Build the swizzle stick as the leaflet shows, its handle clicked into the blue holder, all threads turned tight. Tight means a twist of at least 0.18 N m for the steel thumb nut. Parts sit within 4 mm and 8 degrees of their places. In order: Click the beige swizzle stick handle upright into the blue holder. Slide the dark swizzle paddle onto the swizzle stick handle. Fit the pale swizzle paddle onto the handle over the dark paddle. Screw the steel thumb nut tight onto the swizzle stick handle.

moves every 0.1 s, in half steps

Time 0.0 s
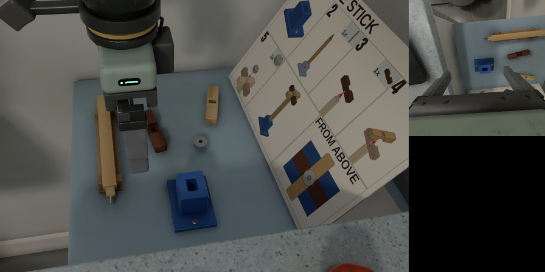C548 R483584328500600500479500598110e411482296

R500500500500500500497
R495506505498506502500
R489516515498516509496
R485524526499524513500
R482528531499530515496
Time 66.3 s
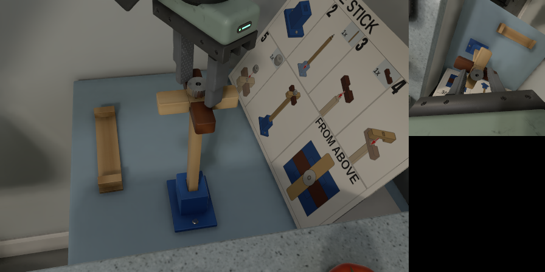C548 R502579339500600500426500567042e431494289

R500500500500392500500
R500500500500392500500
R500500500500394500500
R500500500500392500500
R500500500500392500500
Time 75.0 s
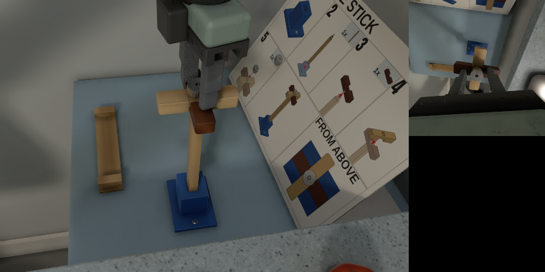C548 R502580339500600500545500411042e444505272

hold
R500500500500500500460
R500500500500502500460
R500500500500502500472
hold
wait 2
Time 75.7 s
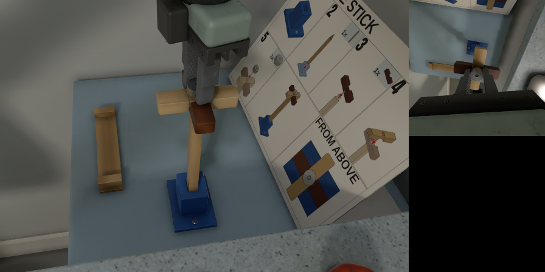C548 R502580339500600500545500411024e444505272

R500500500500546500500
R500500500500592500500
R500500500500606498500
R500500500500608498500
R500500500500608500500
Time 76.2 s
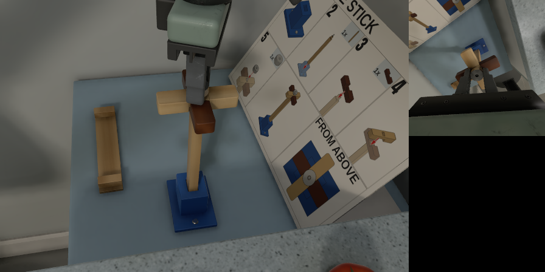C548 R502580339500600500481500402024e439500277

R500500500500608500500
R500500500500608500500
R500500500500608500500
R500500500498608500500e486490522
R500500500498610500500
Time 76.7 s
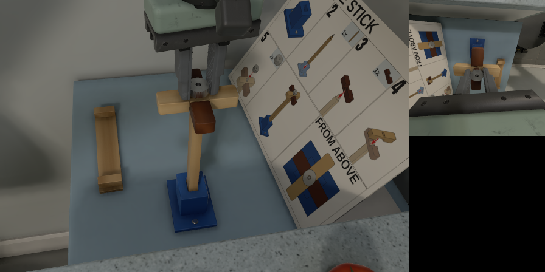C548 R502580339500600500403500477024e435496283

R500500500500610500500
R500500502500608500500
R500500502500608500500
R500500500500608500500
R500500500500608500500
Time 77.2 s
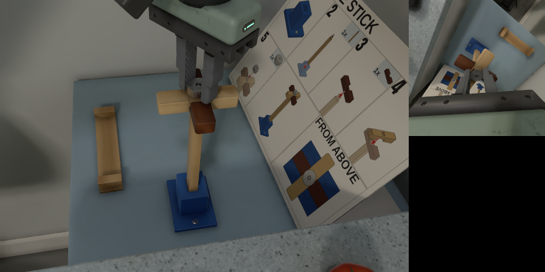C548 R502580339500600500431500572024e431494290

R500500500500608500500
R500500502500608500500
R500500500500608500500
R500500500500608500500e491498516
R500500500500608500500
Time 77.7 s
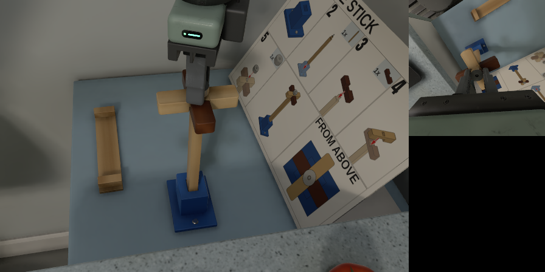C548 R502580339500600500528500596024e427492296

R500500500500608500500
R500500500500608500500
R500500500500608500500
R500500500500608500500
R500500500500608500500
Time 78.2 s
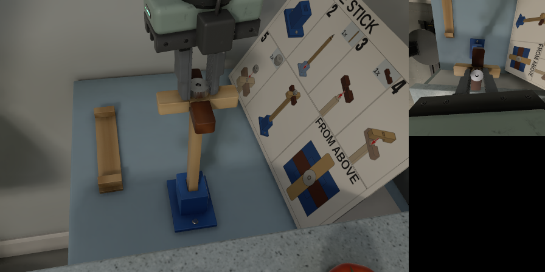C548 R502580339500600500594500535024e424492302

R500500500500608500500
R500500500500608500500
R500500500500602500518
R500500500500562500500
R500500500500520500500
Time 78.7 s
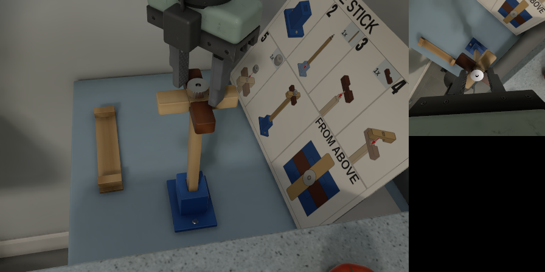C548 R502580339500600500580500440042e422492308

hold
R500500500500492500500
R500500500500456500500
R500500500500416500500e511498477
R500500500500398500500
